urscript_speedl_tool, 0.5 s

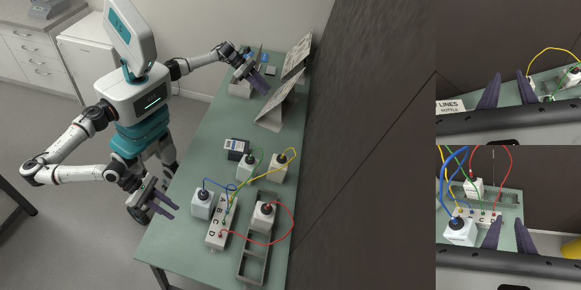R -125 912 444, 75 61 -26, -33 0 -95, 30. L 264 745 989, 75 54 -38, -45 0 -89, 36. Base. Camera 1217, 4 76 65, 100 -5 0

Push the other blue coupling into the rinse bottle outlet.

speedl(in_tool([0.000, 0.001, 0.000, 0.00, 0.00, 0.00]), a=5) # right
rq_move(196) # right
speedl(in_tool([-0.037, 0.069, -0.015, -0.21, 0.01, 0.45]), a=5) # left
rq_move(195) # left
set_base([0.000, 0.000, 0.000])
